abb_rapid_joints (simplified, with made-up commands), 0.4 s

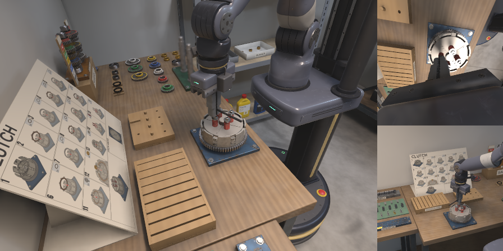R joints -25 28 91 0 60 90, 445 184 1000, 0 1 -100, -90 -43 -1, 4. Torso joints 525. Base. Camera 635 631 1344, -20 -75 -63, -95 31 -8
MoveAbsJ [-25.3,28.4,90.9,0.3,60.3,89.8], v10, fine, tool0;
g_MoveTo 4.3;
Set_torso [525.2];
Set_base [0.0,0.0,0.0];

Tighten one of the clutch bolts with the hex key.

MoveAbsJ [-25.2,28.2,91.7,0.4,59.6,119.8], v10, fine, tool0;
g_MoveTo 0.3;
Set_base [0.0,-0.1,0.0];
